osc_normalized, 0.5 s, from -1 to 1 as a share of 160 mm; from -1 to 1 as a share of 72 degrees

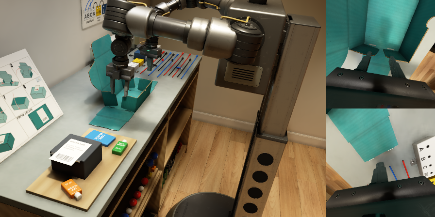R 532 -320 66, 1 2 -100, 97 -25 0, 0. L 535 71 89, 2 0 -100, -100 -2 -2, 50. Base. Camera 49 1160 663, 22 -85 -47, -95 -29 8

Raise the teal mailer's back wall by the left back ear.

[0.000, 0.000, 0.000, 0.000, 0.000, 0.000, 1.00, -0.021, -0.001, -0.021, 0.001, -0.001, 0.001, 0.36, 0.000, 0.000, 0.000]
